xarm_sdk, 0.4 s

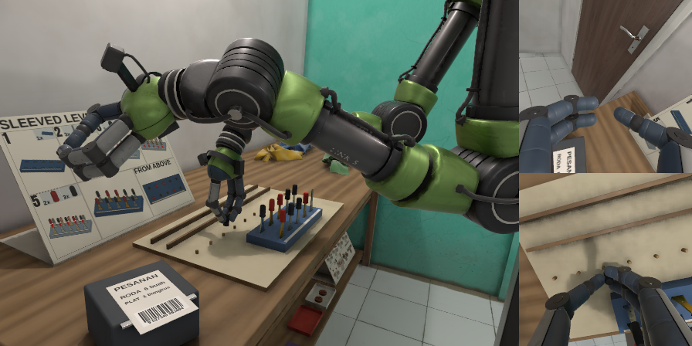R 514 117 60, 0 0 -100, -14 -99 0, 1, tips 0 -9 145, 12 7 146, -12 11 147. L 509 475 262, 65 57 -51, 75 -58 32, 20, tips 0 19 130, 12 -18 131, -12 -18 130. Base. Camera 109 739 364, 44 -86 -27, -88 -47 4
right.set_servo_cartesian([514.0, 117.0, 59.9, 179.9, -0.1, -7.9])
right.set_gripper_position(6)
right.move_thumb(0.0, -8.9, 145.2)
right.move_index(11.5, 7.2, 146.3)
right.move_middle(-11.5, 11.1, 146.7)
left.set_servo_cartesian([509.1, 475.3, 262.1, 147.9, -53.3, 79.2])
left.set_gripper_position(132)
left.move_thumb(0.0, 18.9, 129.8)
left.move_index(11.5, -17.6, 130.8)
left.move_middle(-11.5, -17.8, 130.3)
base.move(0.0, 0.0, 0.0)

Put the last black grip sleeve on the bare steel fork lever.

right.set_servo_cartesian([479.5, 40.7, 125.0, 179.9, -0.1, -7.8])
right.set_gripper_position(0)
right.move_thumb(0.0, -3.9, 143.3)
right.move_index(11.5, 6.2, 146.1)
right.move_middle(-11.5, 6.3, 145.2)
left.set_gripper_position(133)
left.move_index(11.5, -17.9, 130.8)
left.move_middle(-11.5, -17.9, 130.2)
base.move(0.2, -0.1, 0.0)
